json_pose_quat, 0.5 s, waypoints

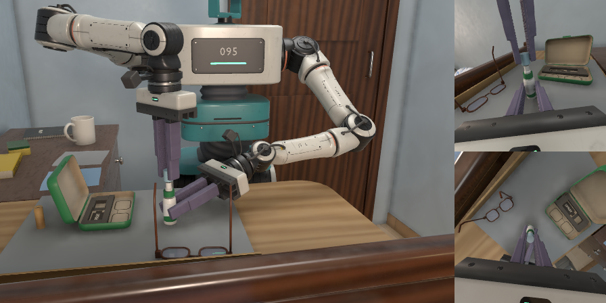R 494 -168 126, 0 0 -100, -76 -65 0, 18. L 494 -168 44, 48 -84 -26, -87 -49 0, 26. Base. Camera 1250 -148 401, -95 13 -29, 13 99 0
{"right": {"position": [0.494, -0.168, 0.126], "rotation": [0.001, -0.908, 0.418, 0.000], "gripper": 0.018}, "left": {"position": [0.494, -0.168, 0.044], "rotation": [0.305, 0.687, -0.399, 0.525], "gripper": 0.026}, "base": [0.000, 0.000, 0.000]}

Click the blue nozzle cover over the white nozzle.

{"right": {"position": [0.494, -0.168, 0.098], "gripper": 0.013}, "left": {"gripper": 0.022}}
